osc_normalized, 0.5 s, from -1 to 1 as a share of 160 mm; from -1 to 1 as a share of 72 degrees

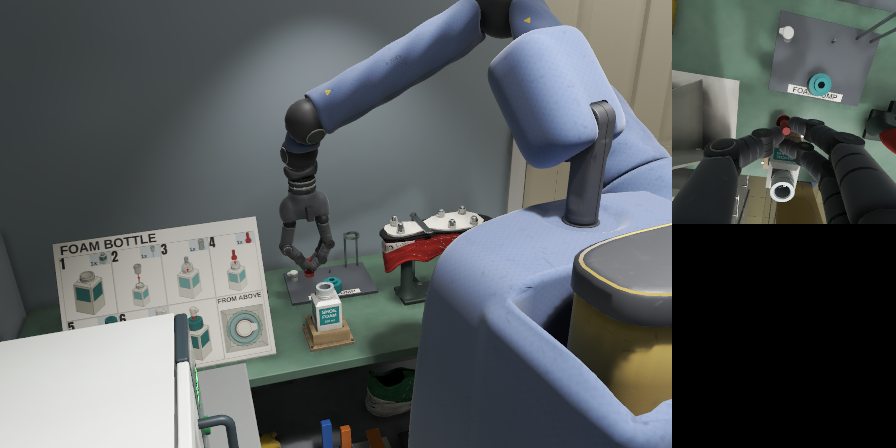R 703 163 144, 3 -2 -100, 0 -100 2, 0, tips 0 -11 176, 15 14 179, -15 4 176. Base. Camera -470 489 780, 86 -29 -41, -34 -94 -5

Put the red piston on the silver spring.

[-0.555, -0.013, 0.300, -0.025, -0.013, 0.001, 1.00, 0.000, 0.000, 0.000, 0.000, 0.000, 0.000, 0.000, 0.000, 0.000, 0.000, 0.000, 0.000]
